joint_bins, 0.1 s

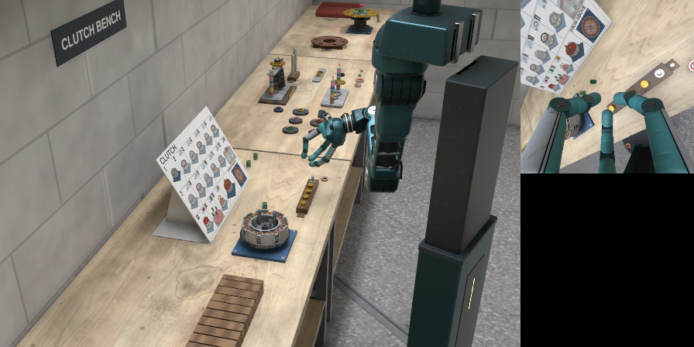R joints 56 15 97 80 -97 112, 449 -195 1004, 49 37 -79, -63 -47 -62, 23, tips 0 -20 152, 17 10 152, -17 10 152. Torso joints 760. Base. Camera -522 1303 1905, 54 -69 -47, -79 -61 -2

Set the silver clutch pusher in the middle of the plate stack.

128 128 129 128 128 128 40 128 128 128 128 128 128 128 128 128 128 128 128 128
